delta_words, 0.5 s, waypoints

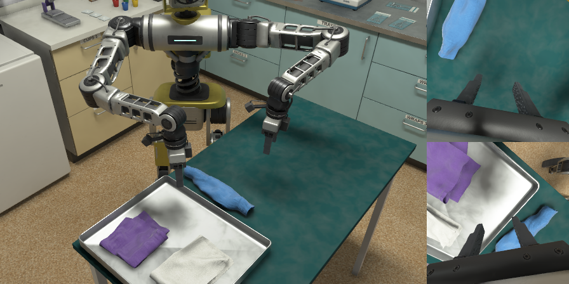R -98 883 955, 5 100 -7, -14 8 99, 55. L 191 848 1073, -6 100 2, 40 1 92, 61. Base. Camera 1003, 0 62 79, 100 -1 0

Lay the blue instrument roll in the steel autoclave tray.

R right 18 down 16 away 64 tipaway 3 cw 25 open 5 L left 41 down 34 near 73 tipnear 1 cw 9 tipright 2 open 4 B500500500
